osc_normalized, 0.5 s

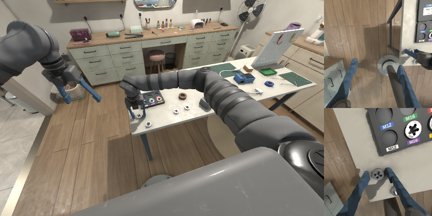R 528 8 20, 0 0 -100, -8 -100 0, 54. L 536 234 228, 0 0 -100, -21 -98 0, 124. Camera 93 -22 601, 60 -18 -78, -28 -96 0

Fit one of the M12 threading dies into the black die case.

[0.000, 0.000, -0.003, 0.000, 0.000, 0.000, 0.54, 0.000, 0.000, 0.000, 0.000, 0.000, 0.000, -1.00]
